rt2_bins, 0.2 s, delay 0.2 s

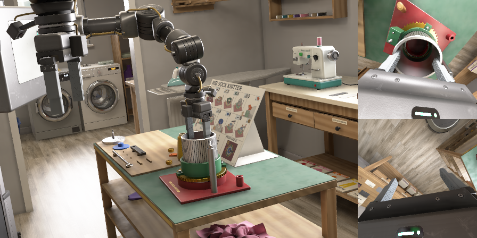R 396 -494 427, 0 0 -100, 0 100 0, 110. L 582 155 163, 0 0 -100, 60 -80 0, 84. Base. Camera 676 -1294 557, -10 97 -22, 99 8 -10

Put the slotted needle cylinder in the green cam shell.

0 128 128 128 128 128 128 0 128 128 128 128 128 128 1 128 128 128
